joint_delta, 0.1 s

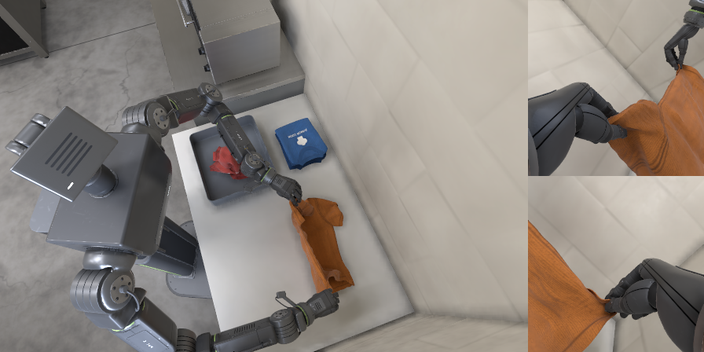R joints 19 31 -25 87 57 -26 -24, 608 -180 194, 44 25 -86, 74 43 51, 0, tips 12 34 106, 18 43 106, 2 40 106, -11 38 102, -23 40 92. L joints 20 51 -56 118 -26 -27 74, 492 103 239, 54 -32 -78, -67 39 -63, 0, tips 11 -33 105, 17 -43 106, 2 -41 106, -11 -39 103, -23 -40 91. Torso joints 899. Base. Camera 450 -215 1208, -7 39 -92, 100 6 -5

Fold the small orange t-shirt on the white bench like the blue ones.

R449524502520498507503500t504527489i498484493m502492496r500500500l500501500 L425476513497421515515500t505473487i500515494m502508495r500500500 B500500500
